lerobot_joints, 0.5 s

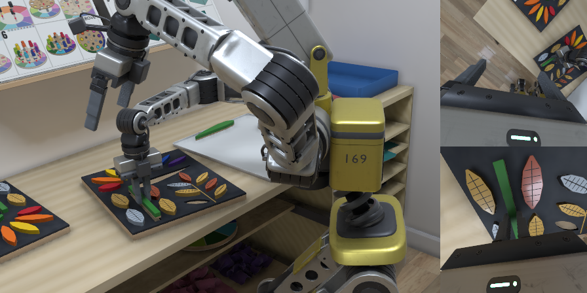R joints 91 8 -91 79 -89 89 118, 458 24 47, 0 0 -100, -73 -68 0, 14. L joints 7 131 30 100 -49 89 -156, 365 319 386, 40 -2 -91, -5 -100 0, 110. Torso joints 282. Base. Camera -46 1120 668, 24 -89 -38, -97 -23 -7
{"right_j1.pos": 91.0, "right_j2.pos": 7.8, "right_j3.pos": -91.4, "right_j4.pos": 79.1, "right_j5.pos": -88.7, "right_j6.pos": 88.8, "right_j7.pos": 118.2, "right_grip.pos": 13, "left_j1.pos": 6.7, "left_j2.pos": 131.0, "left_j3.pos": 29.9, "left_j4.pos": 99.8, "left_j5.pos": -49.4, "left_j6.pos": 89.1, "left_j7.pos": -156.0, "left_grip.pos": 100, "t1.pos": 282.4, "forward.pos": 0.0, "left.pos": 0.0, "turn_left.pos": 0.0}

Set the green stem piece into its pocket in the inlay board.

{"right_j1.pos": 89.8, "right_j2.pos": 7.9, "right_j3.pos": -92.2, "right_j4.pos": 79.2, "right_j5.pos": -89.6, "right_j6.pos": 87.6, "right_j7.pos": 118.2, "right_grip.pos": 7, "left_j1.pos": 6.6, "left_j2.pos": 131.0, "left_j3.pos": 29.9, "left_j4.pos": 99.8, "left_j5.pos": -49.4, "left_j6.pos": 89.1, "left_j7.pos": -156.0, "left_grip.pos": 100, "t1.pos": 282.4, "forward.pos": 0.0, "left.pos": 0.0, "turn_left.pos": 0.0}
